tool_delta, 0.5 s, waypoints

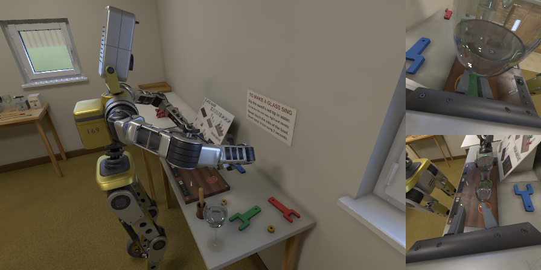R 35 557 807, -50 57 65, 80 0 61, 35. L -46 682 1033, 34 50 -80, -92 0 -38, 18. Base. Camera 746, -2 46 89, 100 5 0

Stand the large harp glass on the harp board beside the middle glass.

R500500500 L470501355500500500517 B500500500
